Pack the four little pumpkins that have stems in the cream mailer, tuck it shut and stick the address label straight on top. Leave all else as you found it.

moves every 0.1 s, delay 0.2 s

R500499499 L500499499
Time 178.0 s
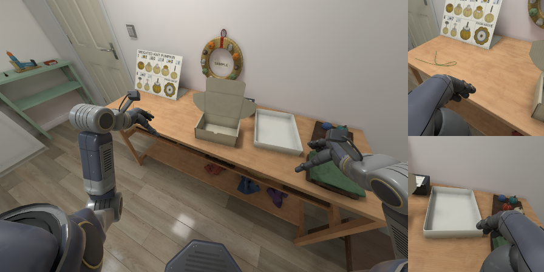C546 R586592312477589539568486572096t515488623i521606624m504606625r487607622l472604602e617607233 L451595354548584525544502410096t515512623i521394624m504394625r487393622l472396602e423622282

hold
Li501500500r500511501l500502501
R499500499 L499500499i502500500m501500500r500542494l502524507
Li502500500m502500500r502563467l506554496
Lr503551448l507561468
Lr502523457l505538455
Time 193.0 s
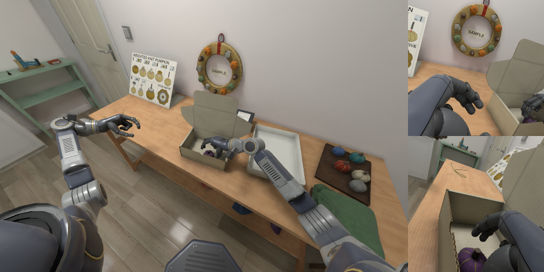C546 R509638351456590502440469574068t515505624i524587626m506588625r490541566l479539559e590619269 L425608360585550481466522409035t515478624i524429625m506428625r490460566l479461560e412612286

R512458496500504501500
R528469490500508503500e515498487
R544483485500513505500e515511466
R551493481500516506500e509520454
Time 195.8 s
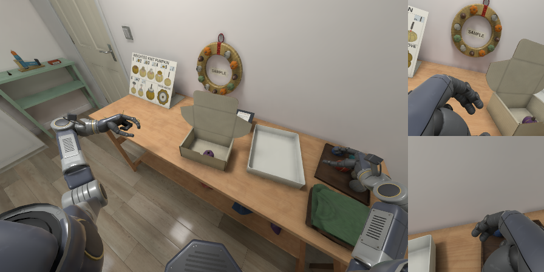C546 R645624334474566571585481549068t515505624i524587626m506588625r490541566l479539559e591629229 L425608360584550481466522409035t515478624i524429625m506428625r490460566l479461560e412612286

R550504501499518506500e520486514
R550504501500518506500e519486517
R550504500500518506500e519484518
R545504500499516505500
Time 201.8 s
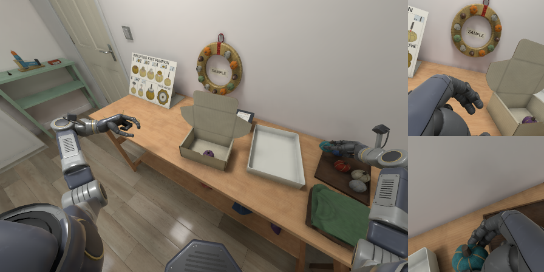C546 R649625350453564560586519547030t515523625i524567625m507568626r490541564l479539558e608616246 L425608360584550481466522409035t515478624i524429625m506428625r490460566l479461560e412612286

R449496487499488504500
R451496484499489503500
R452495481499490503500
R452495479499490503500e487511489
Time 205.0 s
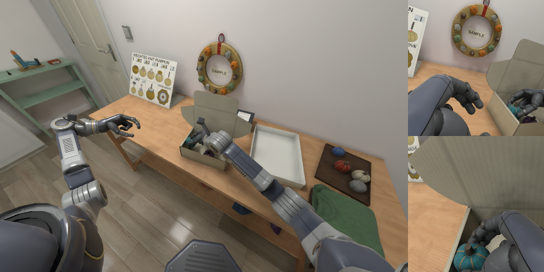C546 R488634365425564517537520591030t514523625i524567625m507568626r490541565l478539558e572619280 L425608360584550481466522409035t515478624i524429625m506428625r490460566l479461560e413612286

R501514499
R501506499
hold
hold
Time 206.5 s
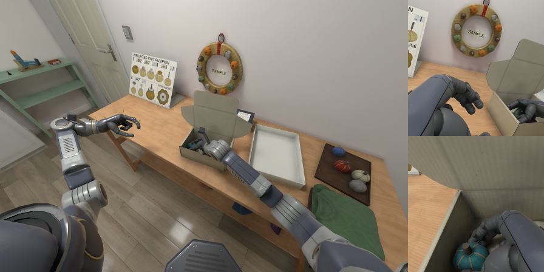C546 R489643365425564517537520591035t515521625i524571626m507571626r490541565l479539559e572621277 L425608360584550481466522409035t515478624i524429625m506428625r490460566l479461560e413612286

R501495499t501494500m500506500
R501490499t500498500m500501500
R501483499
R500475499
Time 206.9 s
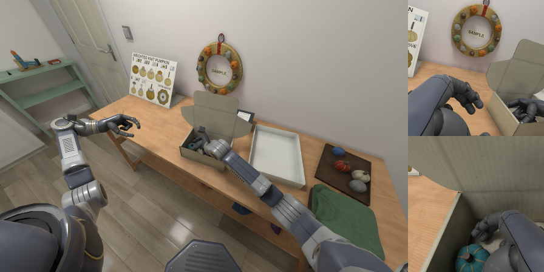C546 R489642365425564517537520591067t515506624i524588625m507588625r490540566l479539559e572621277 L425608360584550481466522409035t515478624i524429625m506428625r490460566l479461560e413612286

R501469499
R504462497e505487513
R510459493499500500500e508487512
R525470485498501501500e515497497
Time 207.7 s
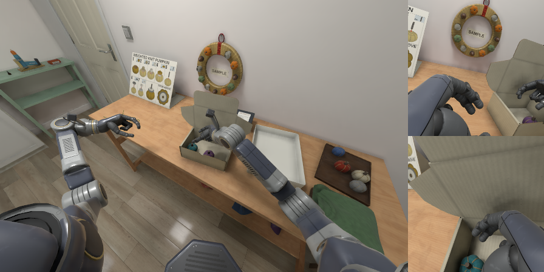C546 R499620359425564517539522589068t515505625i524588625m507588625r490540566l479539559e579618278 L425608360585550481466522409035t515478624i524429625m506428625r490460566l479461560e413612286

R547499473497502502500
R547499473497502502500
R548499473497502502500
R548499473497502501500
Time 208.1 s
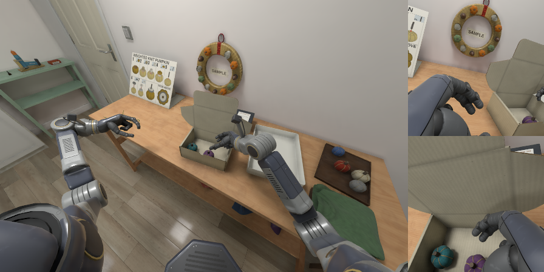C546 R519618348423562518542527587068t515505625i524588625m507588625r490540566l479539559e586625263 L425608360585550481466522409035t515478624i524429625m506428625r490460566l479461560e412612286

R548499473497502501500e503508469
R549499474497503502500e502506471
R550500476497503502500
R550500478497503501500
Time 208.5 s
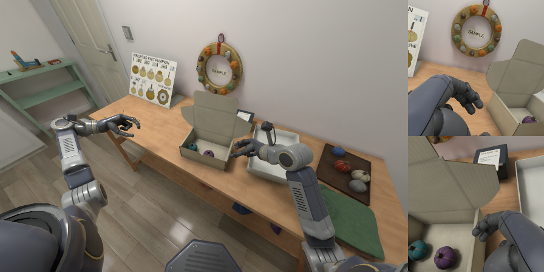C546 R539618337423561518544531584068t515505625i524588625m507588625r490540566l479539559e587630248 L425608360585550481466522409035t515478624i524429625m506428625r490460566l479461560e412612286

R550500479497504501500
R551500481497505501500
R552500483498505501500
R552500485498505501500e511495489
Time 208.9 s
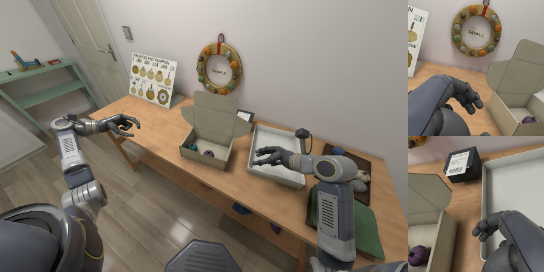C546 R561617327422560520548536580068t515505625i524588625m507588625r490540566l479539559e586632238 L425608360584550481466522409035t515478624i524429625m506428625r490460566l479461560e412612286

R552501486498505501500e514493491
R553501488498506500500e515493493
R552501491499507500500e516492495
R552501494499508500500
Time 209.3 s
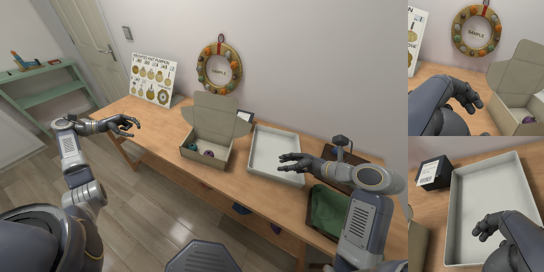C546 R583618321423559524553539575068t515505625i524588625m507588625r490540566l479539559e589631233 L425608360584550481466522409035t515478624i524429625m506428625r490460566l479461560e412612286

R553502496499508499500
R553502498499508499500
R553502499499509499500
R552503499499511498500
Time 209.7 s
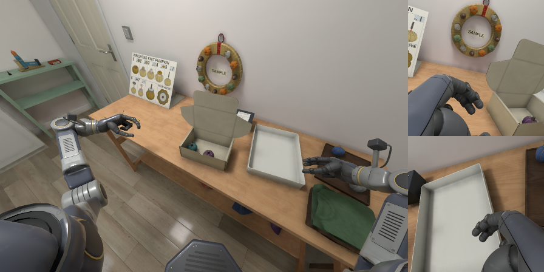C546 R607618318426560531561540568068t515505625i524588625m507588625r490540566l479539559e596627232 L425608360584550481466522409035t515478624i524429625m506428625r490460566l479461560e412612286

R551504498499512497500e515488498
R551504497499513497500e514489497
R552504496500514496500e512490499
R550504495500515495500
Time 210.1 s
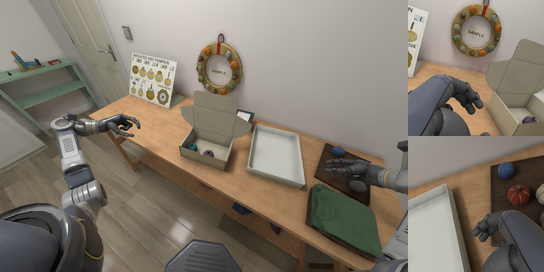C546 R630620318433562541572540557068t515505625i524588625m507588625r490540566l479539559e603622231 L425608360584550481466522409035t515478624i524429625m506428625r490460566l479461560e412612286

R547504494499517494500
R542505494499518493500
R537505493499517493500
R532506492499517493500
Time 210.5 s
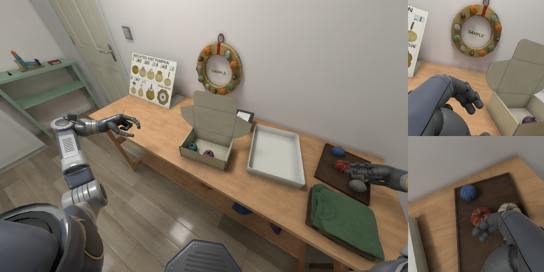C546 R652622317448566554585535539068t515505625i524588625m507588625r490540566l479539559e607618231 L425608360584550481466522409035t515478624i524429625m506428625r490460566l479461560e412612286

R530505493499518493500e498502498
R529505493499518493500
R528505493499516493500
R522505495499513494500
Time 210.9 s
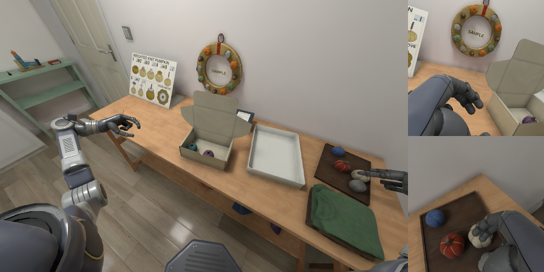C546 R669625314470571563595526515068t515505625i524588625m507588625r490540566l479539559e607619231 L425608360584550481466522409035t515478624i524429625m506428625r490460566l479461560e412612286

R516503496499510495500
R508501497
R502500498500502499500
hold
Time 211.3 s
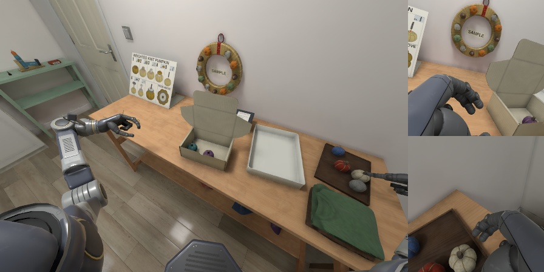C546 R679627312490574566598518495068t515505625i524588625m507588625r490540566l479539559e606620232 L425608360584550481466522409035t515478624i524429625m506428625r490460566l479461560e412612286

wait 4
R499500499
hold
hold
hold
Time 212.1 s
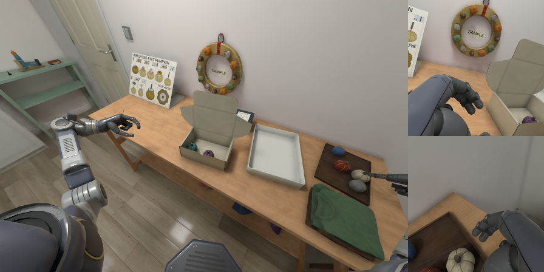C546 R680627312492574566598517493068t515505625i524588625m507588625r490540566l479539559e605620232 L425608360584550481466522409035t515478624i524429625m506428625r490460566l479461560e412612286

R500505503
R501512507
R501518511
R501521512
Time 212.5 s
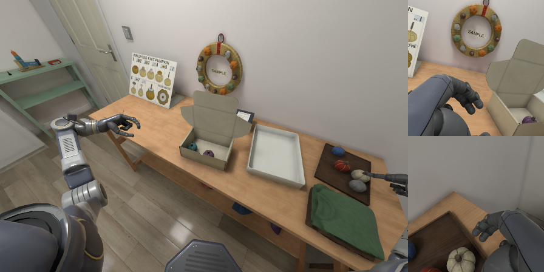C546 R680629313492574566598517493068t515505625i524588625m507588625r490540566l479539559e605620232 L425608360584550481466522409035t515478624i524429625m506428625r490460566l479461560e412612286

R500521511
R499519510e499501503
R499516508
R499513506
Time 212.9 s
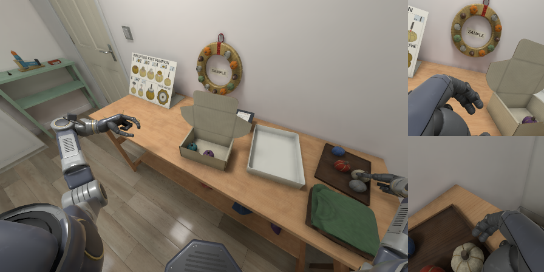C546 R680638318491574566598517493068t515505625i524588625m507588625r490540566l479539559e604621234 L425608360584550481466522409035t515478624i524429625m506428625r490460566l479461560e412612286

R499507504
R499502501
hold
hold
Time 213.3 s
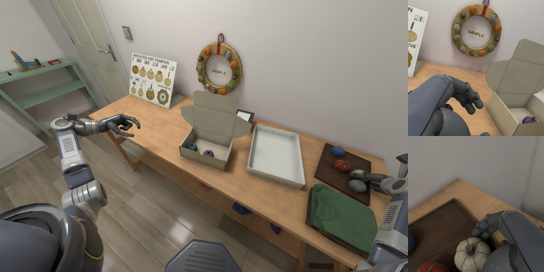C546 R680643321492574566598517493068t515505625i524588625m507588625r490540566l479539559e603621235 L425608360584550481466522409035t515478624i524429625m506428625r490460566l479461560e412612286

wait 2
Rt500507500i500490501m500492500
Rt500511500i500486501m500488500
Rt500510500m500488500
Rt500510500i500489500m500488500
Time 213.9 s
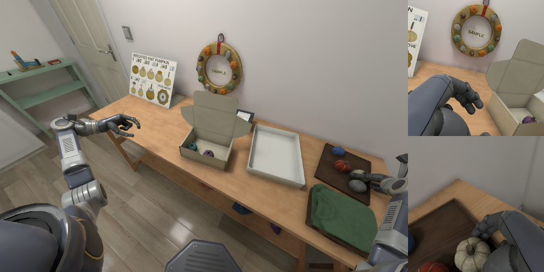C546 R680643321492574566598517493059t515509625i524583626m507583626r490540566l479539559e603622235 L425608360584550481466522409035t515478624i524429625m506428625r490460566l479461560e412612286

Rt500510500m500494500
Rt500505500i500497500m500498500
Rt501507498i499493498m499494498r500500499l500500499
Rt501515496i499489497m499489497r500500497l500500497
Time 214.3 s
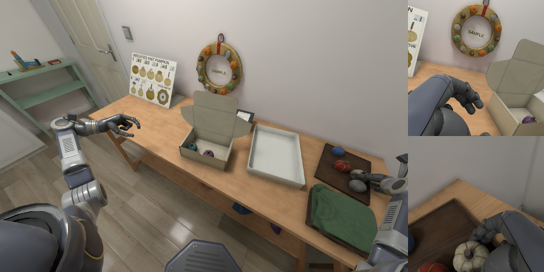C546 R680643321492574566598517493037t515519625i524571626m507572626r490540566l479539559e603622235 L425608360584550481466522409035t515478624i524429625m506428625r490460566l479461560e412612286

Rt502519495i499487497m499488496
Rr500500497
Rt501510498i499494499m500494499r500500497l501500498
Rt500505500i500496500m500497500r500500497l501501498
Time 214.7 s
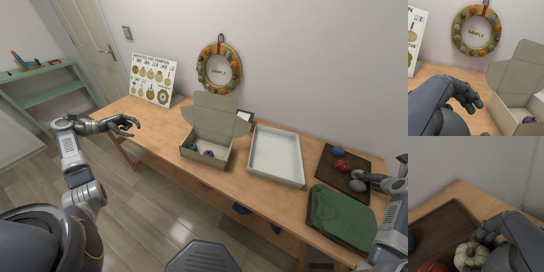C546 R680643321492574566598517493021t516528623i523563624m506565624r490540563l479539557e603622235 L425608360584550481466522409035t515478624i524429625m506428625r490460566l479461560e412612286

Rt500502500i500497500r500500497l501501498
Rt500502500m500498500r500500497l500500498
Rt500503500r500501498l500500498
R500495498t500502500i500498500m500498500r499502500l499500500
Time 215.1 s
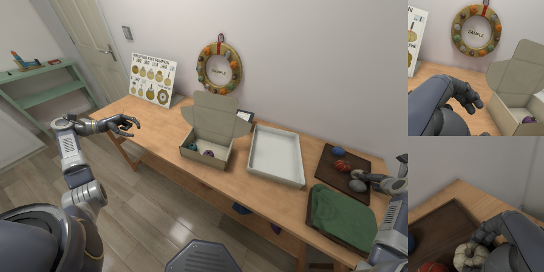C546 R680643321492574566598517493023t515525624i524563625m506564624r491540560l479540554e603622235 L425608360584550481466522409035t515478624i524429625m506428625r490460566l479461560e412612286

R500487497l500500501
R500477496500500501500t500503500r500501503l500500502
R498468495499500502500r500500503l501499503
R489467496499498504500r500499503
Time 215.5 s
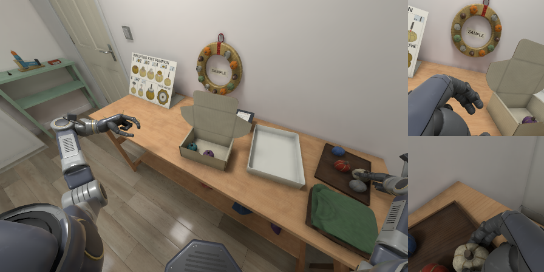C546 R680639320492574566598517493027t515522625i524563626m506565625r490541560l478540554e604621235 L425608360584550481466522409035t515478624i524429625m506428625r490460566l479461560e412612286

R474472498500495507500e506494497
R462480501501492511500r500500502l500500501
R455486504502491513500m500498500l500500501
R451491506502490514500r500500501l500500501
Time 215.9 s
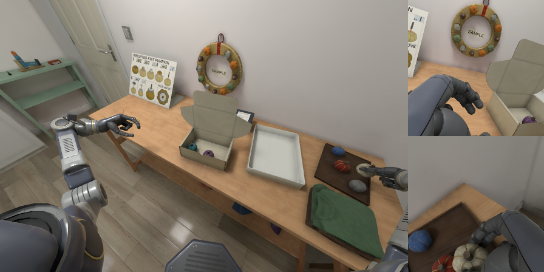C546 R672627319483574565597525498028t514521625i524563626m506565625r490540563l479539557e607618235 L425608360584550481466522409035t515478624i524429625m506428625r490460566l479461560e412612286

R450492506502489514500
R450492506502490513500e496504501
R450493506502491512500r500500501l500500501e495504501
R450494507501492512500e493505504
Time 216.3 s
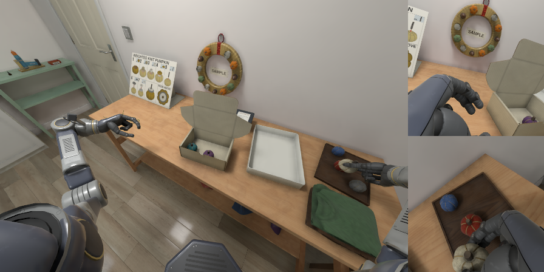C546 R651622322459566563589543512028t514521625i524563626m506565626r490541564l479539558e605620235 L425608360584550481466522409035t515478624i524429625m506428625r490460566l479461560e412612286

R449494509501492511500e492506506
R449495509501493509500e490507506
R449496509501495507500e489508506
R450496510500496506500e489507507
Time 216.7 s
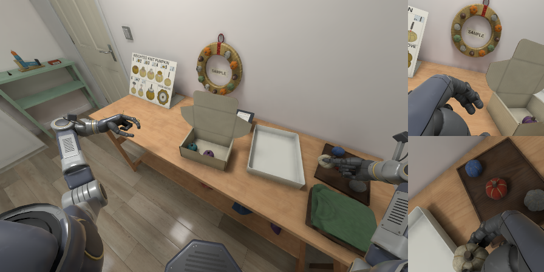C546 R628619326442557559579557523028t514521625i524563626m506565626r490541565l478539559e602622237 L425608360584550481466522409035t515478624i524429625m506428625r490460566l479461560e412612286

R450496510500496506500e489506508
R450497511500497505500e489506508
R450497511500498504500e490506509
R450497511500498503500e490505510
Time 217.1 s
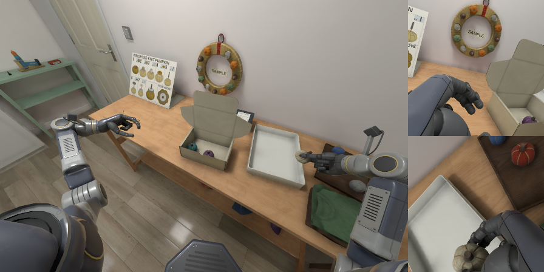C546 R606618330434551555572563527028t514521625i524563626m506565626r490541565l478539559e597626239 L425608360584550481466522409035t515478624i524429625m506428625r490460566l479461560e412612286

R450498512500499502500e491503511
R450498513500499502500e492502512
R449498512e493500515
R449499513499500501500e495499518
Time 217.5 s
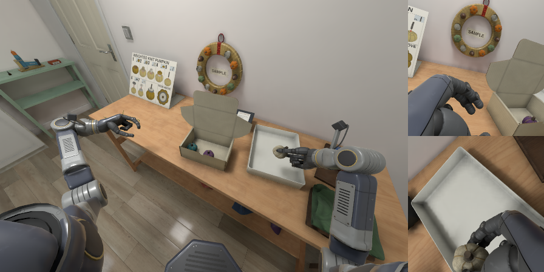C546 R583617336431549554569566528028t514521625i524563626m506565626r490541565l478539559e592628243 L425608360584550481466522409035t515478624i524429625m506428625r490460566l479461560e412612286

R450499513499501500500e496496522
R451498514499501499500e496494526
R451498515499501499500e496491530
R451499516498502498500e494488535
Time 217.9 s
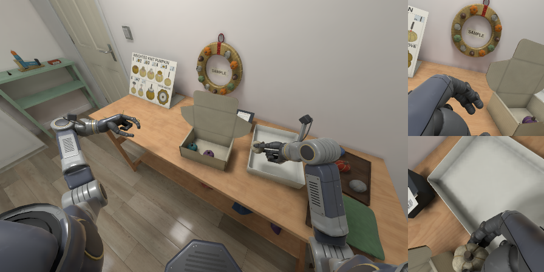C546 R561616342431549553569567527028t514521625i524563626m506565626r490541565l478539559e590628251 L425608360584550481466522409035t515478624i524429625m506428625r490460566l479461560e412612286

R451499517498503497500e491485539
R451499518497504495500e486481544
R452498519497505494500e480477547
R452498521496506492500e473473548
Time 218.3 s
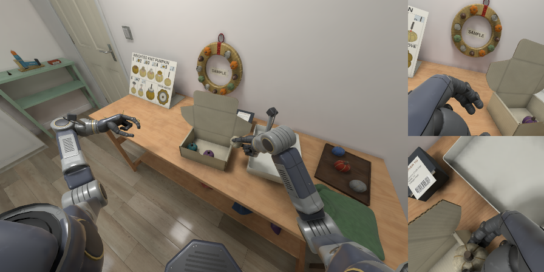C546 R537617351437555554574564521028t514521625i524563626m506565626r490541565l478539559e586620271 L425608360584550481466522409035t515478624i524429625m506428625r490460566l479461560e412612286

R454499523495508490500e464468548
R457499524495509488500e457465544
R461498523495509487500e452464537
R464498523495509486500e448463529
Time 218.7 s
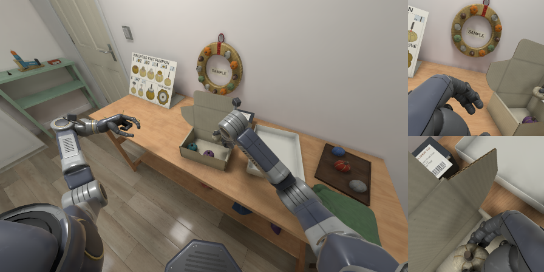C546 R519617360450566556583555509028t514521625i524563626m506565626r490541565l478539559e576611287 L425608360584550481466522409035t515478624i524429625m506428625r490460566l479461560e412612286

R466500523495509487500e444462522
R470507520495508488500e444466513
R475518517496507490500e447474504
R483530512497505493500e458485497
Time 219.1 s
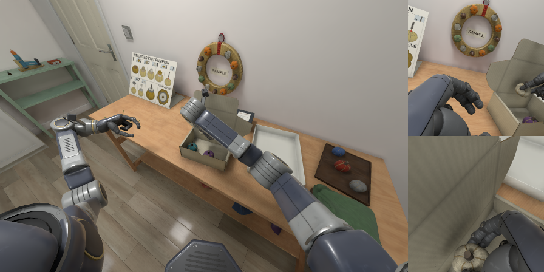C546 R504617371472579555593537494028t514521625i524563626m506565626r490541565l478539559e554595300 L425608360584550481466522409035t515478624i524429625m506428625r490460566l479461560e413612286

R493539505499502496500e477501494
R501540500
R503535498
R502527499
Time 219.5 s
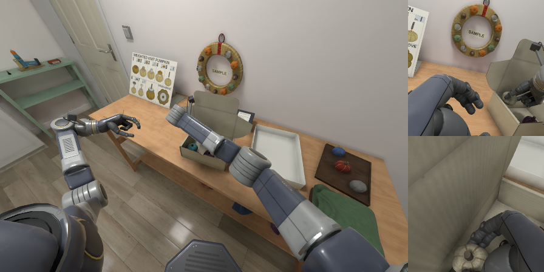C546 R498631375484583553595527487028t514521625i524563626m506565626r490541565l478539559e537588300 L425608360585550481466522409035t515478624i524429625m506428625r490460566l479461560e413612286

R501520499
R501514498
R501506498
hold
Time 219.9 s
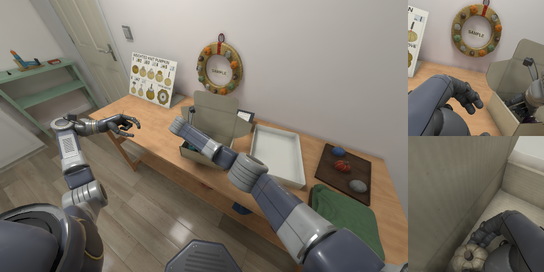C546 R499642376483583554595528487028t514521625i524563626m506565626r490541565l478539559e536593297 L425608360584550481466522409035t515478624i524429625m506428625r490460566l479461560e413612286

hold
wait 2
R502499498500501500500
hold
hold
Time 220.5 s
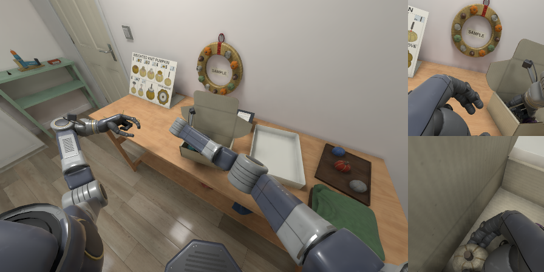C546 R499643375483583554595528487028t514521625i524563626m506565626r490541565l478539559e536593297 L425608360584550481466522409035t515478624i524429625m506428625r490460566l479461560e413612286

hold
R501498499t501503499i500499500m500499499
R501497499t500496500i500509501m500508500
Rt500488500i500520500m500518500r500500501l501500501
R502498498t500486499i500521499m500520499
R502497498t501488499i499516499m500516499
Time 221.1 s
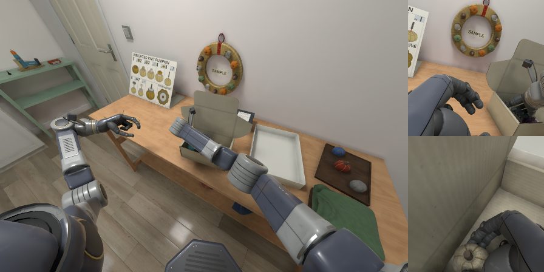C546 R499643375484583554595528486032t515520625i524566626m506567626r490541565l478539559e535593297 L425608360584550481466522409035t515478624i524429625m506428625r490460566l479461560e413612286

R501496499t501494499i500507499m500507499
R501489499m500502500
R501482498
R501475498
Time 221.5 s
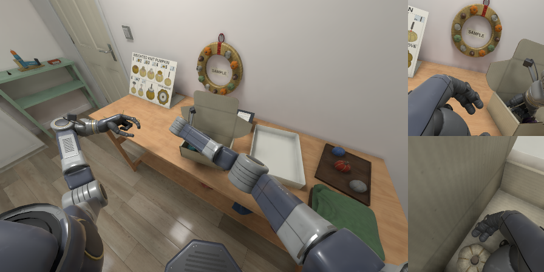C546 R499642375484583554595528486068t515505624i524588625m506588625r490541566l479539560e536593297 L425608360584550481466522409035t515478624i524429625m506428625r490460566l479461560e413612286

R501469498t500501500
R504461496500498500500
R509459492501496501500e519493508
R516471484503493502500
